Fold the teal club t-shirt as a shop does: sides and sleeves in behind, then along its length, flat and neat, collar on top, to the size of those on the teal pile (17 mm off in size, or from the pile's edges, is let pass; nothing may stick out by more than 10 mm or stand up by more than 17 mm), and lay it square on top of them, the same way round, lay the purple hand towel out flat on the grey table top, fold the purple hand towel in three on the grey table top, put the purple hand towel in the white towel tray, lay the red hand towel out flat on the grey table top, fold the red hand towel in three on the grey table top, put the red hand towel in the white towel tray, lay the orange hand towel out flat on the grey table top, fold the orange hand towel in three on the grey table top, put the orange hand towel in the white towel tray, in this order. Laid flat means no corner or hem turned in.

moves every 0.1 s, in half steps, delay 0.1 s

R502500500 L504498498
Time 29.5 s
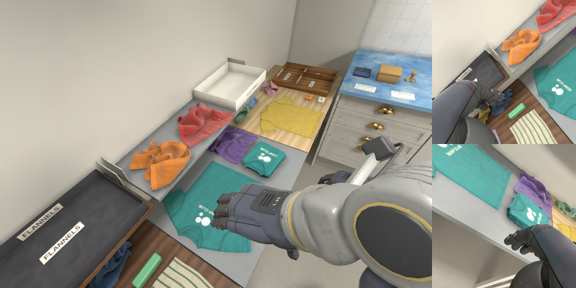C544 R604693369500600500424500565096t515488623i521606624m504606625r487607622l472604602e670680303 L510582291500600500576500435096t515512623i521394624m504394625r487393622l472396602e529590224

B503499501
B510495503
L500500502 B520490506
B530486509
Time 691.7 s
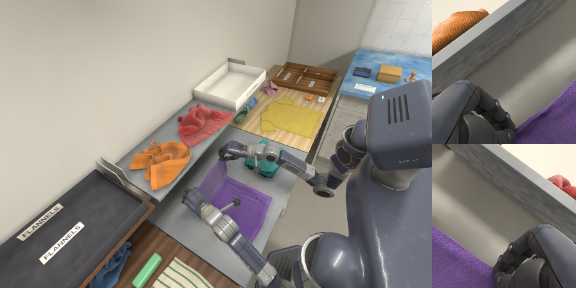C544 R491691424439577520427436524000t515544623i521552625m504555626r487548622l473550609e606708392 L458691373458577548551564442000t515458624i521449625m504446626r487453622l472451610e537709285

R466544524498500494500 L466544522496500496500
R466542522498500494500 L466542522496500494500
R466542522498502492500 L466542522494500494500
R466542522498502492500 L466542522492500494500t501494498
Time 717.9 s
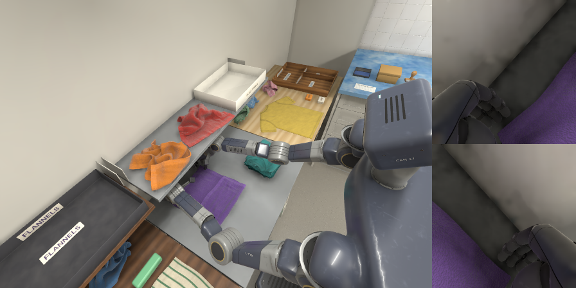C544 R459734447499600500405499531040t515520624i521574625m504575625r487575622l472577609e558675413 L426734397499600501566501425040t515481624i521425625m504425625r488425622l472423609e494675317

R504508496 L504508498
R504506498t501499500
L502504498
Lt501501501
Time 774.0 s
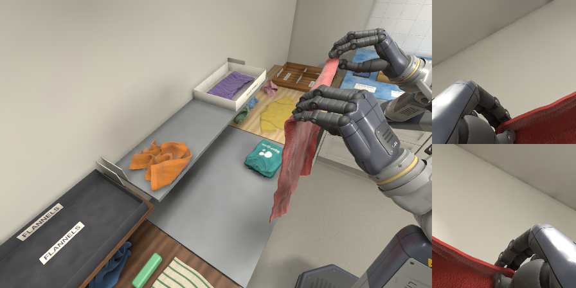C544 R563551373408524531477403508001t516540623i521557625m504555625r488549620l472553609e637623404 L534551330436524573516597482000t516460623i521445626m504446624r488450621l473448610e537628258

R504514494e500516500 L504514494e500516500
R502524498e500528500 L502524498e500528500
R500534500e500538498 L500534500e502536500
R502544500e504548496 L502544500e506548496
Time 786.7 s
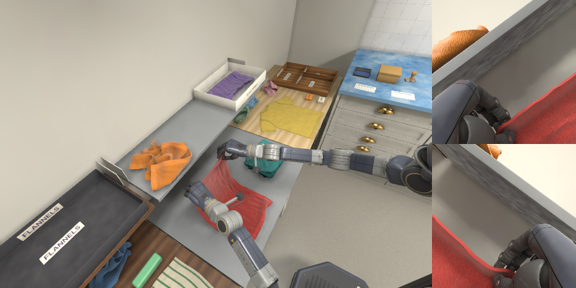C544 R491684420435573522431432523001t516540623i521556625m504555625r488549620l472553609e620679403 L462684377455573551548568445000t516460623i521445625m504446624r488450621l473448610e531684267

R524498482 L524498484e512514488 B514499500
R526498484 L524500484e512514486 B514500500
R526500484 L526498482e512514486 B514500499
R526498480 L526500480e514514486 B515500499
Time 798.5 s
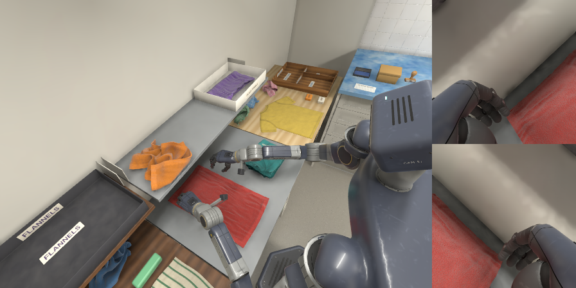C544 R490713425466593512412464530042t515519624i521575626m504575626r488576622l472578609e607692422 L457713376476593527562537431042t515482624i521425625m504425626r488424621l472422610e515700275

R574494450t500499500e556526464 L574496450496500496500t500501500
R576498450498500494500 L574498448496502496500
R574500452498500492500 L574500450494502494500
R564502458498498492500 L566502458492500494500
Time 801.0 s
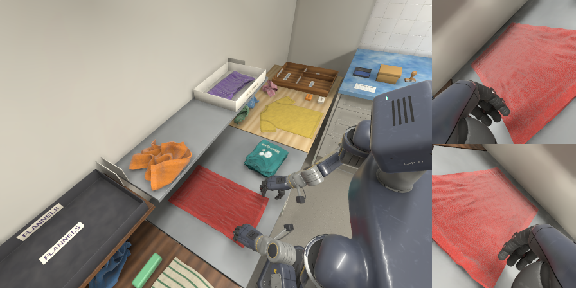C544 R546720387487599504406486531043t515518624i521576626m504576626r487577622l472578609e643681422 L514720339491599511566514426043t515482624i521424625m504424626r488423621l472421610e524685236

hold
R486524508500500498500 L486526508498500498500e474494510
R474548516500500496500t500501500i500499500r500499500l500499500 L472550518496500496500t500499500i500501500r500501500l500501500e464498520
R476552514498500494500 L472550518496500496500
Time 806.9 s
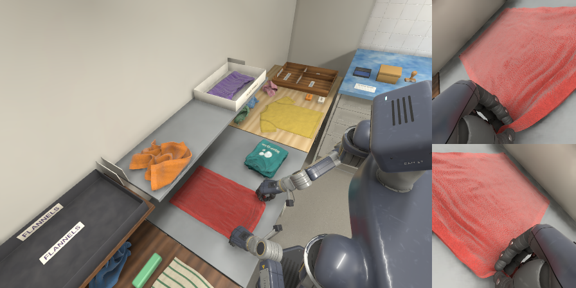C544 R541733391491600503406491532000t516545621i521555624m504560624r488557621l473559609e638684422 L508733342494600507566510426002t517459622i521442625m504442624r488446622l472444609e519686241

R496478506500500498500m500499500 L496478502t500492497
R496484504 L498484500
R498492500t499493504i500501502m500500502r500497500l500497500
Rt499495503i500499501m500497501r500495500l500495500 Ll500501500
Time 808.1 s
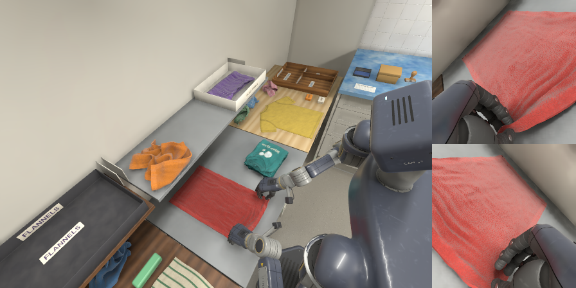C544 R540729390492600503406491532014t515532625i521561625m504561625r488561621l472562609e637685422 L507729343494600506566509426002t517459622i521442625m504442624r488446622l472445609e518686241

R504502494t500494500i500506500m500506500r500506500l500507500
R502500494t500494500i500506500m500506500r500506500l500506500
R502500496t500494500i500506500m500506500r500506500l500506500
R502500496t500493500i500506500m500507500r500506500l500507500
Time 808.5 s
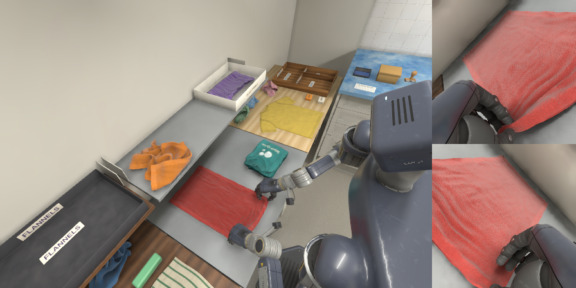C544 R541729389492600503406491532029t515525625i521569625m504569625r488569621l472571609e637685422 L507729343494600506566509426002t517459622i521442625m504442624r488446622l472445609e518686241

Ri500505500r500505500
R502500498t500493500i500506500m500506500r500506500l500507500
R502504498i500505500r500505500
R502510498m500503500
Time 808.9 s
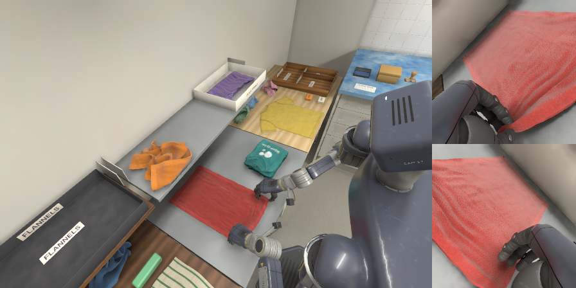C544 R541730389492600503406491532044t514518625i521576625m504576625r488577622l472579609e637685422 L507729343494600506566509426002t517459622i521442625m504442624r488446622l472445609e518686241

R502514498
R502518498
R502520500
R502516500
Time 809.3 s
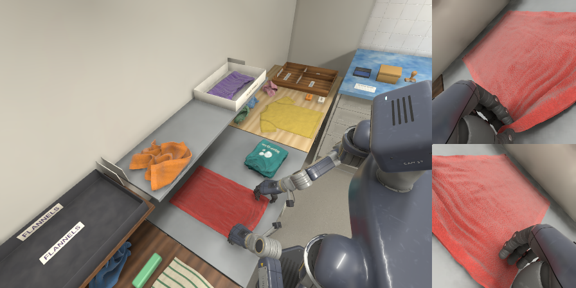C544 R541733389492600503406491532048t514515625i521578625m504578625r487579621l472581609e637685421 L507729343494600506566509426002t517459622i521442625m504442624r488446622l472445609e518686241

R502510500
Rt501500500
Rt501501500r500498500l500497500 L500498500
R500506500500500500500t501506500i500497500m500499500 L500498500
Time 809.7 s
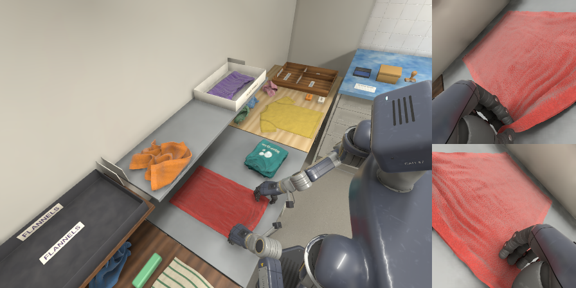C544 R541734389492600503405492532048t514516624i521578625m504578625r487579621l472581609e637685421 L507729343494600506566509426002t517459622i521442625m504442624r488446622l472445609e518686241

Rt502513498i500494499m500497499r500494500l500494500
Rt502520497i500491499m500495499
Rt502519496i500491499m500495499r500495500l500496500
Rt501513497i500493499m500494499r500496500l500496500
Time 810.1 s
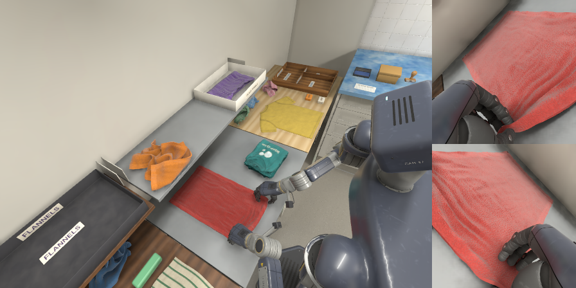C544 R541735389492600502405492531028t516530622i521571625m504575624r488573622l472575609e637686421 L507729343494600506566509426002t517459622i521442625m504442624r488446622l472445609e518686241

Rt500503500m500495500r500495500l500495500
Rt500497502i500498500r500495500l500495500
Rt499494502i500500501m500498501r500496500l500496500
Rr500497500
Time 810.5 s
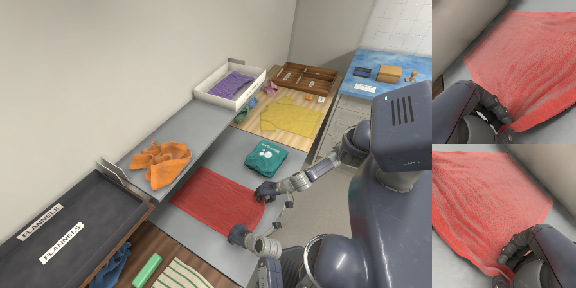C544 R541735389492600503405492531018t516535622i521567624m504570624r488567622l472569609e637686421 L507729343494600506566509426002t517459622i521442625m504442624r488446622l472445609e518686241

Rt499495501i500501501m500500501r500500501l501500500
Rt500493502i500503501m500501501r500503500l500503500
Rt500491502i500504501m500502501r500505500l500505500
Ri500504500
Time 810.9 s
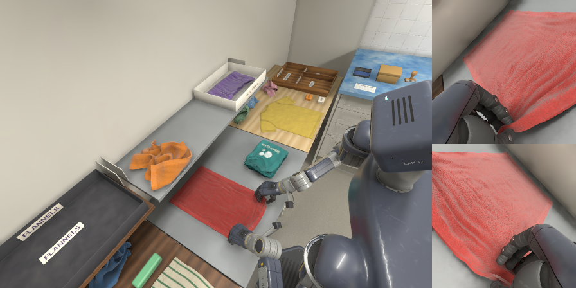C544 R541735389492600503405491531025t515529624i521569626m504570625r488569622l472571609e637685421 L507729343494600506566509426002t517459622i521442625m504442624r488446622l472445609e518686241

Rt499491501r500503500
Rt499491501i500502500
Rt499491501i500501500
Rt500497501i500498500m500498500r500498500l500498500
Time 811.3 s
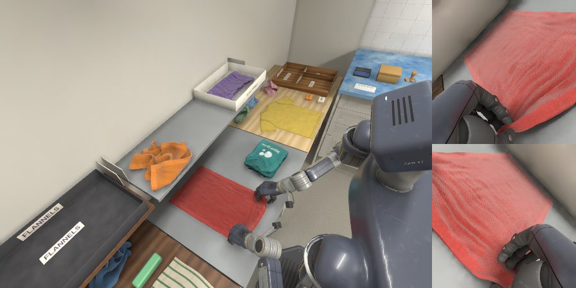C544 R541734389492600503405492532031t515525624i521571625m504571626r487572622l472573609e637685421 L507729343494600506566509426002t517459622i521442625m504442624r488446622l472445609e518686241

Rt500505499m500498499r500494500l500495500
Rt501512498i500494499m500496499
Rt501518495i500492498m500495498r500496500l500496500
Rt501513497m500496499r500498500
Rt500504500i500497500r500497500l500497500
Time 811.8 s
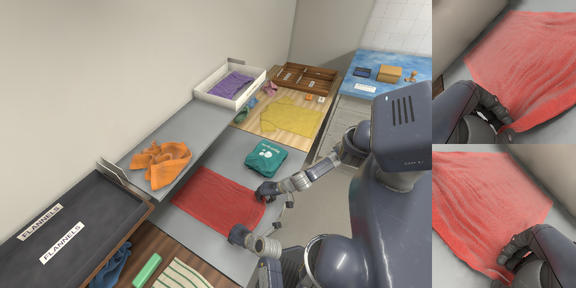C544 R541735389492600503405492531010t516540621i521564624m504566624r488565622l472567609e637686421 L507729343494600506566509426002t517459622i521442625m504442624r488446622l472445609e518686241

Rt499496502i500500501m500499501
Rt500499500i500499500m500498500r500497500l501497500
Rt500499500i500499500m500498500r500497500l501497500
Rt500505499i500496499m500496500
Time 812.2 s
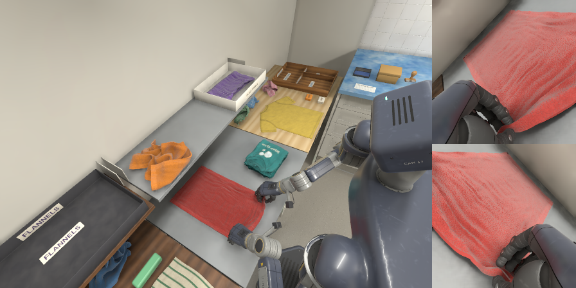C544 R541735389492600503405492531011t516538622i521563624m504565624r488563622l472564609e637686421 L507729343494600506566509426002t517459622i521442625m504442624r488446622l472445609e518686241

Rt501509498i500494499m500496500
Rt501509497m500496499
Rt500509497i500494499m500496499r500498500l500498500
Rm500496499
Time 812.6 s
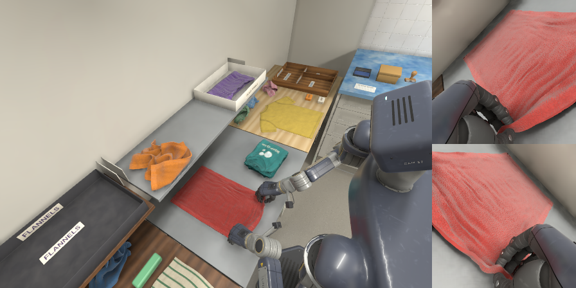C544 R541735389492600503405491531004t517542621i521560624m504562624r487559622l473561609e637686421 L507729343494600506566509426002t517459622i521442625m504442624r488446622l472445609e518686241

Rr500498500
Rt500508497i499494498m501495499r500498500l500498500
hold
Rt500509497
Ri500493498m500496499
Rr500499500
Rl500499500
Rm500495499
Rr500499499
Rt500510497
Rt500510496r500499500
Ri500492498r500499500l500499500
Rt500510496
Rm500495498r500499500
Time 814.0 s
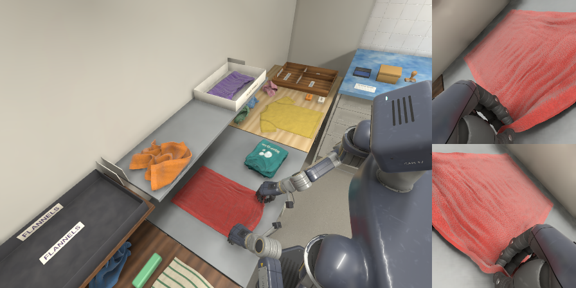C544 R541735389492600503405491531003t517542622i521559625m504560625r487556622l473557609e637685421 L507729343494600506566509426002t517459622i521442625m504442624r488446622l472445609e518686241

Rt500511496
R502498502i499492497m500494498r500498500
R502490504
R500482506l500499500 L500496500
R496478506
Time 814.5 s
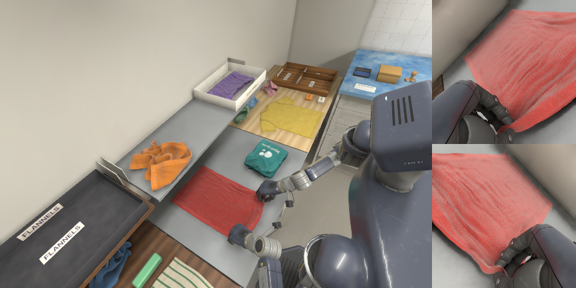C544 R541733390492600503405492532001t517542622i521559625m504558624r487555622l473557609e637685422 L507729343494600506566509426002t517459622i521442625m504442624r488446622l472445609e518686241

R492476506i500491497 L500494500
R492476506t500511495 L500494500r500501500
R490474508 L498490502
R488472508 L494484504
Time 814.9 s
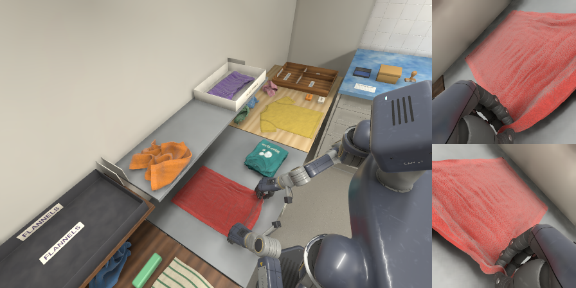C544 R538727392492600503405492531001t517543622i521559625m504558624r487554622l473556609e635685423 L506727343494600506566509426002t517459622i521442625m504442624r488447622l472445609e518686242

R486470510 L488474508
R482468512t500511496 L482468512
R478468514 L476466516
R476468516 L474464518
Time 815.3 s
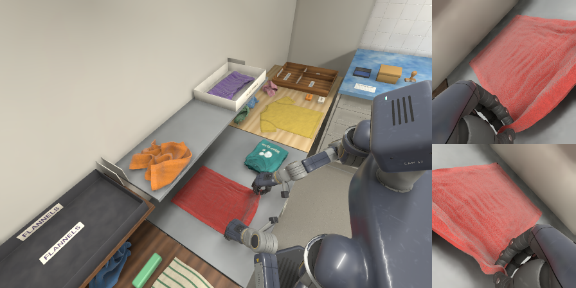C544 R534721394492600503405492531001t517543622i521559625m504558624r487554622l473556609e631686423 L502721346494600506566509426002t517459622i521442625m504442624r488447622l472445609e515687246

R472470520 L470466518
R468470522t500511495m501496499r500499500l500499500 L466468520500500500500
R464470524 L462470524
R458470528 L458470528500500500500
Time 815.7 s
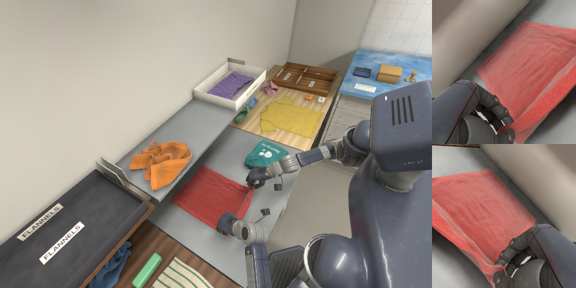C544 R526713400492600502405492531001t517543622i521559625m504557625r487554622l473556609e623687426 L494713352494600506566508426002t517459622i521442625m504442624r488447622l472445609e510688252

R454474530500500500500 L456474530498500498500
R454480532500500498500 L454482532
R452496534500500496500 L452496534498500498500
R448512534498500496500 L448510534496500498500e464482534
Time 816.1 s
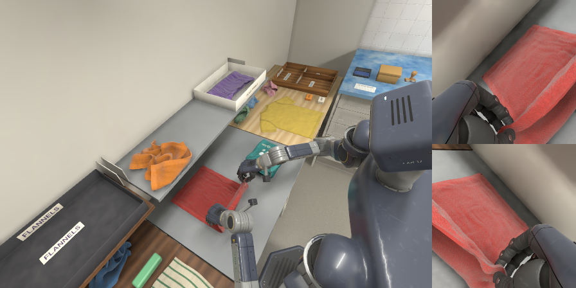C544 R516711406495600502405494531001t517543622i521559625m504557625r487553622l473555609e612685429 L484711358496600504566506425002t517459622i521442625m504442624r488447622l472445609e502686261

R448526534498500494500 L448524534496500496500e468482532
R450536534498500492500 L450536532494500494500e476486534
R456538530498500492500 L456540530494500496500e480490534
R462536526498502494500 L460536526496500496500
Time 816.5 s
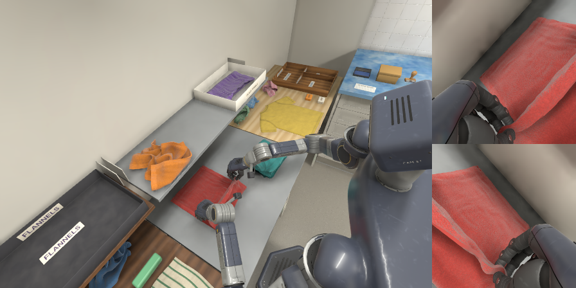C544 R505718414501600500405501531001t517542622i521559625m504557625r487553622l473555609e603682431 L473718365500600499566499425002t517459622i521442625m504442624r488447622l472445609e496683269

R468536522498502494500 L466534522496500496500
R470534520498500494500t500512495 L470534520496500496500
R474536518498500494500 L476538516494500496500
R478538516498500494500 L478538514494500496500
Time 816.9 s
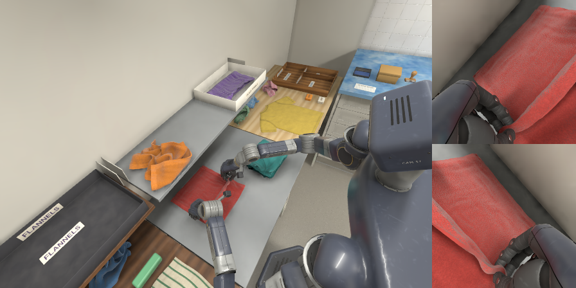C544 R498726418506600498405507532001t517542622i521559625m504557625r487553622l473555609e596681431 L466726370504600495566493425002t516459622i521442625m504442624r488447622l472445609e493682275

R488528510 L486526510
hold
L502500498
hold
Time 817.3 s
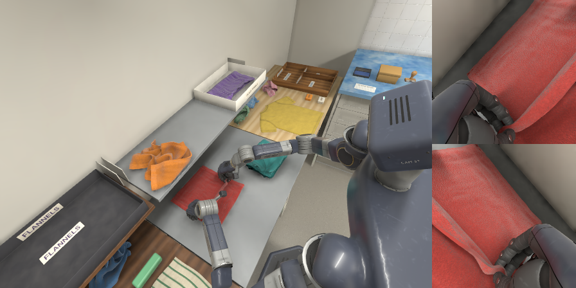C544 R496730419508600497405508532001t517542622i521559625m504557625r487553622l473555609e594682430 L464730371505600494566492425002t516459622i521442625m504442624r488447622l472445609e493682277

hold
hold
R508476494502500504500e506492508 L506478494502498502500
R518454488502500508500 L512458490506500506500
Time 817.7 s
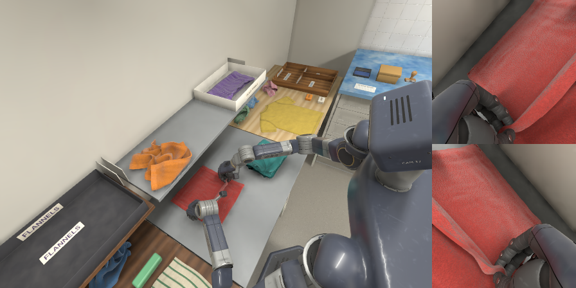C544 R497728419507600498405507531000t517542622i521559625m504557625r487553622l473555609e595681431 L464728371505600495566493426002t516459622i521442625m504442624r488447622l472445609e493682276

R528450482504500510500 L518454488508500508500e502496476
R534458478504500510500 L522460486508500508500
R542464472502500508500 L526464482506500506500
R552470466502500506500 L532468478504500504500
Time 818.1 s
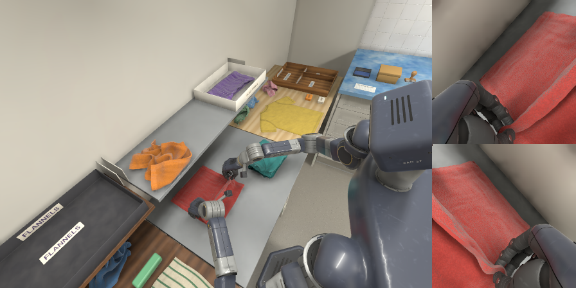C544 R503718414499600500405499532000t517543622i521559625m504557625r487553622l473555609e603683431 L469719368499600500566501425002t516459622i521442625m504442624r488447622l472445609e495682271

R560474458e542512494 L538470474504500502500
R564476454500500502500e540510492 L540474472504500502500
R554482462500500504500 L534480476502500502500
R536490476 L522488486502500502500
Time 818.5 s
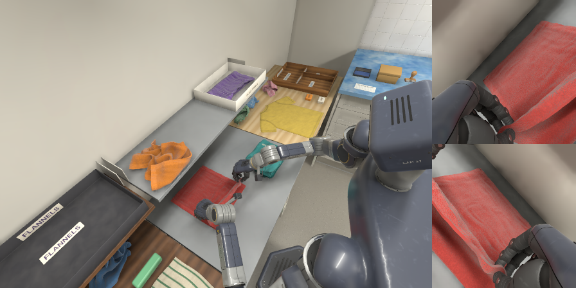C544 R516713406495600501405495532000t517543622i521559625m504557625r487553622l473555609e612686428 L476714363497600503566505425001t517459622i521442625m504442624r488447622l472445609e498684265

R506504496500500498500 L502502498500500500500
R482518514500500494500 L486518510496500496500
R466528526498500494500 L472528520494500496500
R460532530498500494500 L468532524494500496500
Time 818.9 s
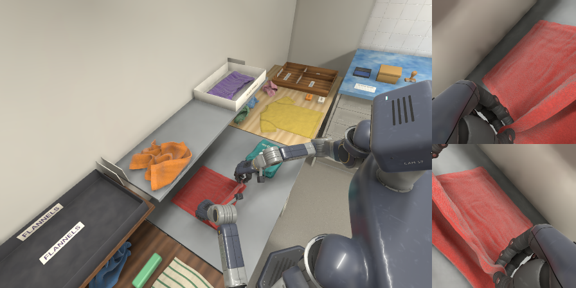C544 R513717408498600501405498532000t517543622i521559625m504557625r487553622l473555609e610686428 L474717365499600501567502425001t517459622i521442625m504442624r488447622l472445609e497684268

R464532526498500494500 L472530520494500496500e482488524
R470528522498500494500 L476528516496500496500e484488522
R476528518498500494500 L478530516496500496500
R476532518498500494500i499491497 L478532516494500496500
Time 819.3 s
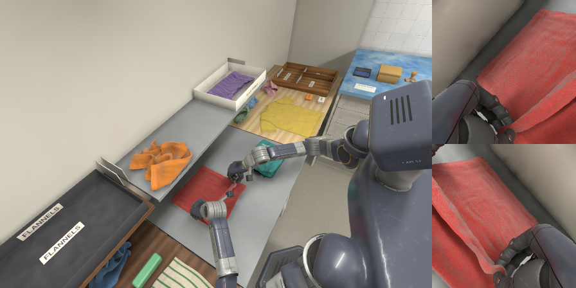C544 R506724413504600499405504532000t517543622i521559625m504557625r487553622l473555609e604685429 L468724369502600497567496425001t516459622i521442625m504443624r488447622l472445609e494682273

R478534518498500494500e472490506 L478532514494500496500
R482530514498500494500 L482530512496500496500
R490518508498500496500 L490518508
hold
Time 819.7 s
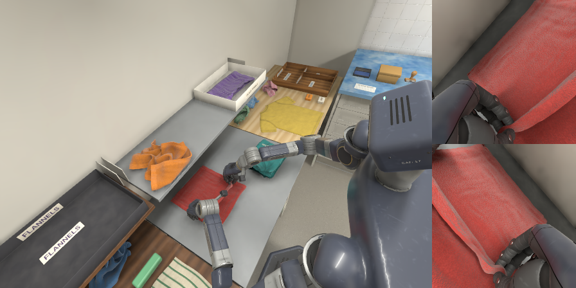C544 R502730416508600497406509532000t517542622i521559625m504557625r487553622l473555609e599683430 L464730372506600494566492426001t516459622i521442625m504443624r488447622l472445609e493682278

L502498498500500500500
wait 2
L500500498
hold
R500502500t500507497i500493498m500498499r500501500l500501500 L500502498t500495499i500505498m500501500r500498500l500498500
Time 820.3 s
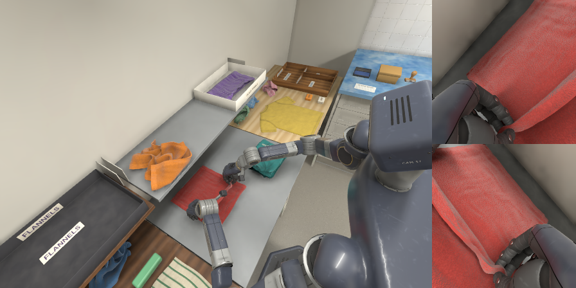C544 R502730416508600497406509532000t517542622i521559625m504557625r487553622l473555609e599683430 L464730372506600494566492425001t516459622i521442625m504443624r488447622l472445609e493682278

R498504502t499497501i500499500m500503500r500506500l500506500 L498504500t499504501i500499500m500497501r500493500l500493500
R494504504t498489502i500504500m500506500r500508500l500509500 L496504502t499510502i500495500m500494501r500492500l500492500
R492504504t498489502m500506501r500508500l500506500 L496502504t499510502m500495501r500493500l500493500
R492502506t499486501i500507500m500507501r500508500l500507500 L496500506t499511501i500493500m500494500r500492500l500492500
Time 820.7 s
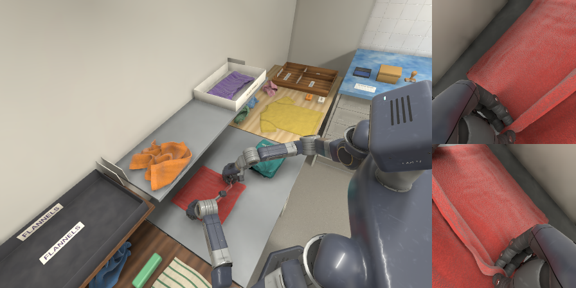C544 R501731417508600497406509532009t516536624i521561625m504561625r487560622l473562609e598683430 L463731372506600494566491426011t516465624i521439625m504438625r488440622l472438609e493682278

R492500506t500494500i500504500m500503500r500505500 L492500506t499505500i500497500m500497500r500496500l500496500
R490498506t500494500i500505500m500505500r500506500l500507500 L490500506t500506500i500495500m500495500r500494500l501494500
R488498508 L488498508t500503500i500497500m500497500r500497500l501497500
R486498510t500495500i500505500m500506500r500505500l500506500 L486498510t500506500i500494500m500495500r500494500l500494500
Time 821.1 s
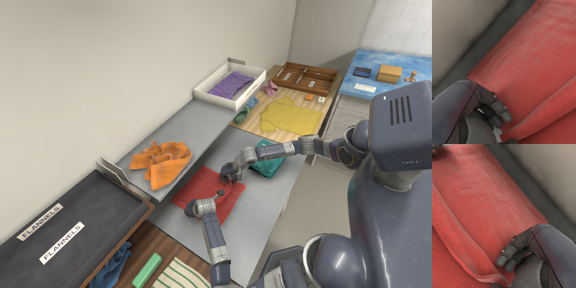C544 R499732418508600497406509532025t515526624i521567625m504567625r487567622l472569609e596682430 L461732374506600494566491426025t515473624i521433625m504433625r488433622l472431609e492681280

R486498510r500504500 L486498510t500503500i500497500m500497500r500497500l500497500
R484498510502500502500t500497500i500504500m500503500l500503500 L484498510502500502500t500504500i500496500m500496500r500496500l500496500
R484498510502500504500t500497500i500503500m500503500r500503500l500503500 L484498512t500503500i500497500m500497500r500497500l500497500
R484496512502500506500m500502500 L482496512504500504500
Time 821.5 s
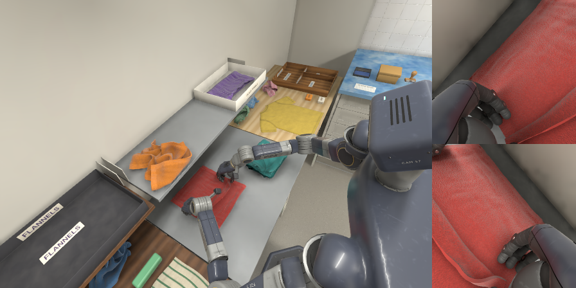C544 R495731421508600498406508532035t515522624i521572625m504572625r487572622l472574610e593681430 L457731376505600494566492425034t515477624i521428625m504428625r488428622l473426609e491679283

R482496512t500498500i500502500m500502500r500502500l500502500 L480496512t500503500i500498500m500498500r500498500l500498500e492488512
R480496514502500504500 L480496512504500504500
R476494516502500506500t500498500m500501500r500501500l500501500 L478494514506500504500i500499500m500498500r500498500l500498500
R474482520504500514500r500501500 L478482514512500510500i500499500r500499500l500499500
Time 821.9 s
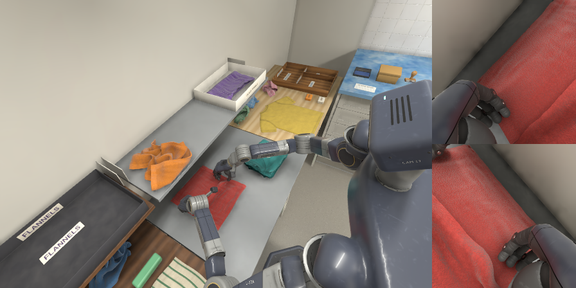C544 R490731424504600499405504532039t515520624i521574625m504574625r487574622l472576610e590680430 L452731380503600497566496425040t515480624i521426625m504426625r488426622l472424609e489678285

R474470524508500522500i500501500m500501500r500501500l500501500e508498504 L480470512518500516500t500501500i500499500r500499500l500499500
R474456530510500526500r500501500e512496508 L482454512520500518500
R474446530508500526500e506494506 L482446512518500518500
R484464520504500516500 L488464508512500510500
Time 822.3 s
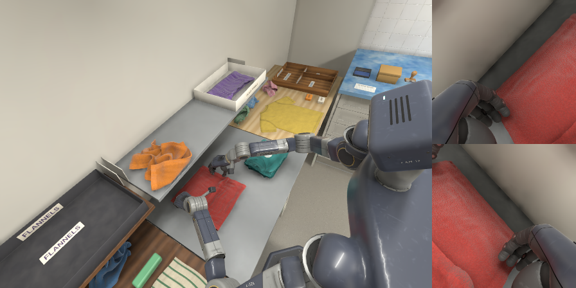C544 R483723430488599504406487531041t515519624i521575625m504575625r487575622l472577610e592679432 L447723383491599510566513426041t515481624i521425625m504425625r488424622l472423609e490679282

R494488506502500506500
hold
hold
R522500492
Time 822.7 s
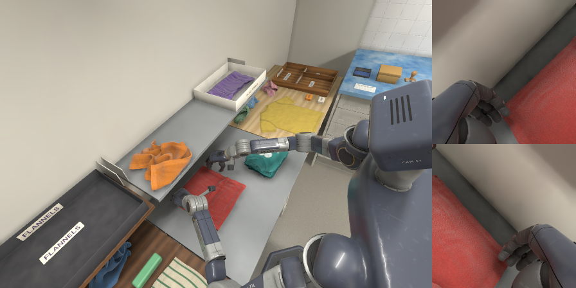C544 R481720432483598505407482531041t515519624i521575625m504575625r487576622l472577610e593679432 L446720384489599513565517426042t515481624i521425625m504425625r488424622l472423609e490679282

R540502488500500498500 L504498498
R548504486
R548504486500500496500
R546504486e534508498
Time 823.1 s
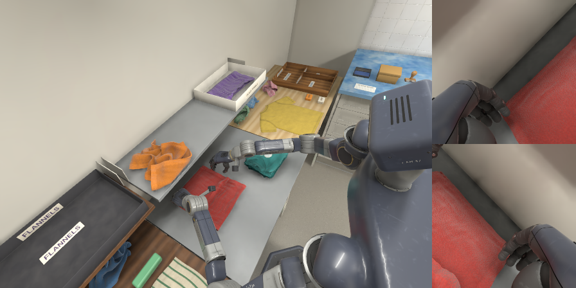C544 R489721430484599505407483531041t515519624i521575625m504575625r487576622l472577610e601683430 L446720384489599513565517426042t515481624i521425625m504425625r488424622l472423609e490679282

R544504488498500498500
R546504488498500498500
R544504488
R526502490500500498500
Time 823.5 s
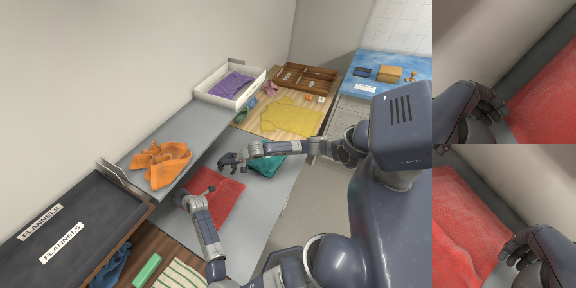C544 R499722427486599505406485532041t515519624i521575625m504575625r487576622l472577610e610686428 L446720384489599513565517426042t515481624i521425625m504425625r488424622l472423609e490679282

R508498496
hold
hold
R462502516 L490502510
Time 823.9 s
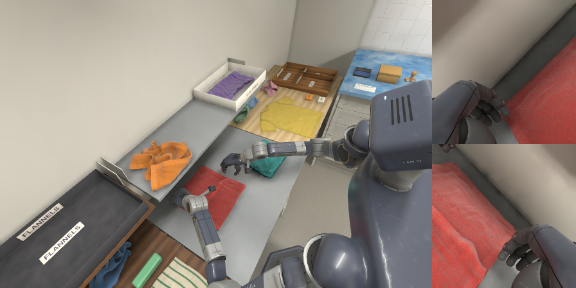C544 R501722427487599505406486532041t515519624i521575625m504575625r487576622l472577610e610686428 L446720384489599513565517426042t515481624i521425625m504425625r488424622l472423609e490679282

R422504532t500499500i500501500m500501500r500501500l500501500e422468524 L480506520t500501500i500499500m500499500r500499500l500499500
R408504536 L474510522498500498500
R414504536 L474512522
R426506532 L476512520498500500500
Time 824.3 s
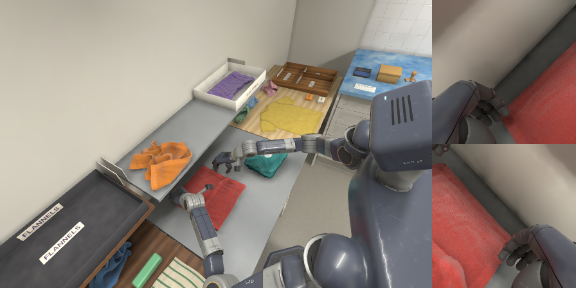C544 R485724433487599504406487531043t515518624i521576625m504576625r487576622l472578610e593679432 L441722388490599512565516426043t514482624i521424625m504424625r488424622l472422609e488676288

R436508530 L476512518
R444510528 L476514518500500500500
R450512526500500500500 L474516520498500498500
R456516526498500494500e436468488 L468518522494498494500
